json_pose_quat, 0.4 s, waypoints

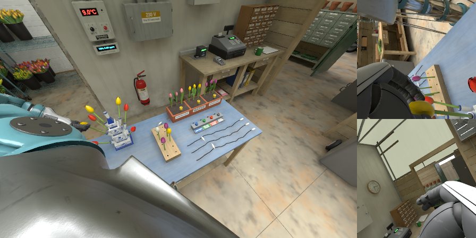R 435 -153 854, 57 79 -22, 81 -51 28, 96, tips 15 -12 123, 21 106 124, 4 106 125. L 117 612 334, 59 12 -80, -12 99 7, 20, tips 15 -28 125, 21 -64 125, 4 -64 126. Base. Head 34 49. Camera 83 44 777, 55 37 -75, 56 -83 0
{"right": {"position": [0.435, -0.153, 0.854], "rotation": [0.202, -0.638, -0.450, -0.591], "gripper": 0.096, "thumb": [0.015, -0.012, 0.123], "index": [0.021, 0.106, 0.124], "middle": [0.004, 0.106, 0.125]}, "left": {"position": [0.117, 0.612, 0.334], "rotation": [0.312, -0.045, 0.948, 0.050], "gripper": 0.020, "thumb": [0.015, -0.028, 0.125], "index": [0.021, -0.064, 0.125], "middle": [0.004, -0.064, 0.126]}, "base": [0.000, 0.000, 0.000], "head": [0.599, 0.849]}

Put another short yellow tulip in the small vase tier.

{"left": {"position": [0.119, 0.612, 0.329], "rotation": [0.311, -0.045, 0.948, 0.051], "gripper": 0.006, "thumb": [0.016, -0.032, 0.123], "index": [0.021, -0.063, 0.125], "middle": [0.004, -0.063, 0.125]}}
